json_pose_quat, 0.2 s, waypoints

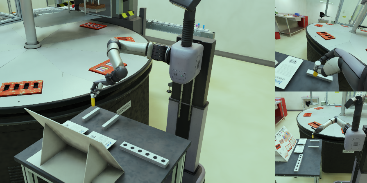R 500 -336 1039, 62 -11 -78, -17 -99 0, 6, tips 13 26 104, 13 52 105, 6 38 52, -8 37 46. Base. Camera 1545 567 1791, -76 -45 -47, -52 85 3
{"arm": {"position": [0.500, -0.336, 1.039], "rotation": [0.029, 0.939, -0.081, 0.333], "gripper": 0.006, "thumb": [0.013, 0.026, 0.104], "index": [0.013, 0.052, 0.105], "middle": [0.006, 0.038, 0.052], "ring": [-0.008, 0.037, 0.046]}, "base": [0.000, 0.000, 0.000]}

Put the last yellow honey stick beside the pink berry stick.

{"arm": {"position": [0.463, -0.423, 1.039], "rotation": [0.059, 0.928, -0.174, 0.324], "gripper": 0.000, "thumb": [0.014, 0.035, 0.102], "index": [0.014, 0.044, 0.103], "middle": [0.006, 0.037, 0.053], "ring": [-0.008, 0.035, 0.047]}, "base": [0.001, 0.000, 0.000]}
